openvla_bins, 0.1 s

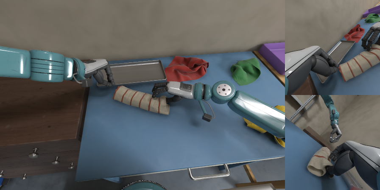R 68 11 545, -59 32 74, -76 -54 -37, 29, tips 15 25 124, 21 69 125, 4 69 125. L -122 -48 511, 29 54 79, -31 84 -45, 0, tips 13 -40 123, 22 -48 125, 4 -50 125. Base. Head -6 54. Camera 1261, 0 -58 -81

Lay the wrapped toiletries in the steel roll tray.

130 127 128 128 128 128 76 128 128 128 128 128 128 128 128 128 128 128 128 128 128 128 0 128 128 128 128 128 128 128 128 128 128 128 128 128 128
